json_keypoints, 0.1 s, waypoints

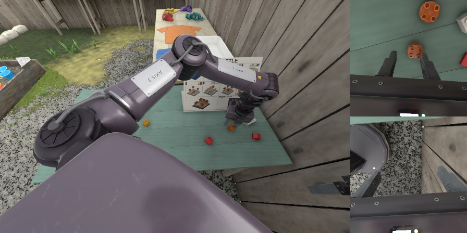R 403 -283 222, 0 0 -100, 70 -71 0, 110. L 553 13 47, -1 1 -100, 38 -92 -1, 45. Base. Head 39 55. Camera 112 42 596, 44 36 -82, 63 -78 0
{"right": {"points": [403.3, -283.1, 341.9, 357.4, -236.4, 222.1, 448.8, -328.9, 221.7]}, "left": {"points": [553.5, 11.9, 166.7, 565.2, -17.4, 46.5, 540.3, 42.9, 47.0]}, "base": [0.0, 0.0, 0.000], "head": [0.684, 0.967]}

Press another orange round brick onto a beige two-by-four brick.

{"right": {"points": [403.1, -281.1, 342.4, 357.1, -234.7, 222.6, 448.6, -327.0, 222.3]}, "left": {"points": [563.2, -1.8, 165.1, 575.9, -32.0, 45.2, 550.2, 27.9, 45.1]}, "base": [-0.3, 0.0, 0.001], "head": [0.666, 0.966]}
